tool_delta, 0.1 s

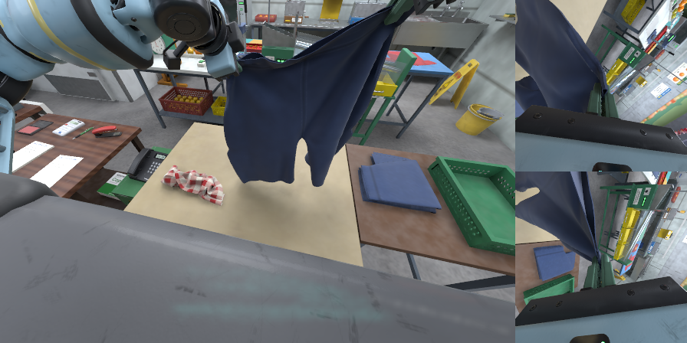R 237 49 407, 16 69 71, -24 -67 70, 4. L -52 153 464, 23 62 75, -19 -72 66, 3. Base. Camera 636, 0 77 64, 100 0 0

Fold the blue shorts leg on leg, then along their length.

R497495499503501512502 L498520485505504511497 B500500500
